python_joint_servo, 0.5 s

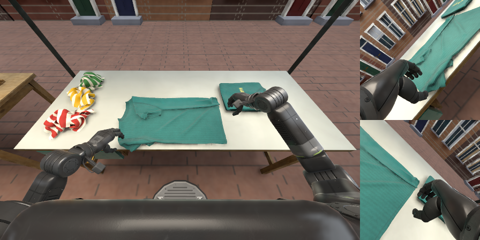R joints 24 46 -20 115 39 -76 24, 478 -275 954, 8 2 -100, 98 16 8, 38, tips 15 21 124, 21 74 125, 4 75 125, -12 75 121, -27 76 109. L joints -33 35 19 136 45 -52 -8, 312 299 900, 26 -6 -97, -91 33 -26, 48, tips 15 -15 124, 21 -79 125, 4 -79 125, -13 -79 122, -28 -82 109. Torso joints 352. Base. Head 0 54. Camera 66 0 1434, 58 0 -81, 0 -100 0
right.servo_j([0.417, 0.805, -0.345, 2.005, 0.684, -1.318, 0.412])
right.gripper.move(0.038)
right.move_thumb(0.015, 0.021, 0.124)
right.move_index(0.021, 0.074, 0.125)
right.move_middle(0.004, 0.075, 0.125)
right.move_ring(-0.012, 0.075, 0.121)
right.move_little(-0.027, 0.076, 0.109)
left.servo_j([-0.579, 0.611, 0.337, 2.382, 0.786, -0.911, -0.133])
left.gripper.move(0.048)
left.move_thumb(0.015, -0.015, 0.124)
left.move_index(0.021, -0.079, 0.125)
left.move_middle(0.004, -0.079, 0.125)
left.move_ring(-0.013, -0.079, 0.122)
left.move_little(-0.028, -0.082, 0.109)
torso.move(0.352)
base.move(0.000, 0.000, 0.000)
head.move(0.001, 0.942)

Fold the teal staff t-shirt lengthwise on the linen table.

right.servo_j([0.287, 0.806, -0.348, 2.099, 0.577, -1.321, 0.520])
right.gripper.move(0.037)
right.move_thumb(0.015, 0.020, 0.124)
right.move_index(0.021, 0.073, 0.125)
right.move_middle(0.004, 0.073, 0.125)
right.move_ring(-0.012, 0.074, 0.121)
left.servo_j([-0.593, 0.816, 0.246, 2.298, 0.984, -0.762, -0.430])
left.gripper.move(0.055)
left.move_thumb(0.015, -0.012, 0.124)
left.move_index(0.021, -0.082, 0.125)
left.move_middle(0.004, -0.082, 0.125)
left.move_ring(-0.013, -0.082, 0.122)
left.move_little(-0.028, -0.084, 0.109)
head.move(-0.001, 0.941)
